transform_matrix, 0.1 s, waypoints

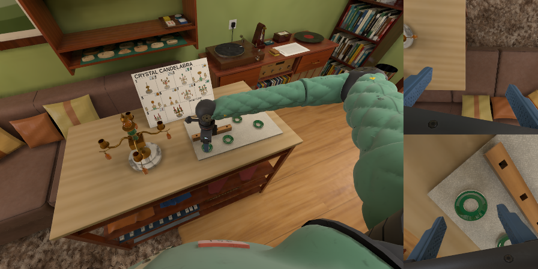R 602 -148 65, 0 0 -100, 97 -26 0, 76. L 539 597 556, 0 0 -100, 0 100 0, 110. Base. Head -9 50. Camera 136 -66 706, 63 -8 -78, -16 -99 -3
right matrix: 0.255 0.967 0.003 0.602 0.967 -0.255 -0.003 -0.148 -0.002 0.003 -1.000 0.065; gripper: 0.076
left matrix: -1.000 -0.002 -0.002 0.539 -0.002 1.000 0.000 0.597 0.002 0.000 -1.000 0.556; gripper: 0.110
base: 0.000 0.000 0.000
head: -0.163 0.875

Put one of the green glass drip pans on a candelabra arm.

right matrix: 0.255 0.967 0.002 0.603 0.967 -0.255 -0.003 -0.147 -0.003 0.003 -1.000 0.033
left matrix: -1.000 -0.006 -0.007 0.537 -0.006 1.000 0.005 0.600 0.006 0.005 -1.000 0.557
head: -0.156 0.874
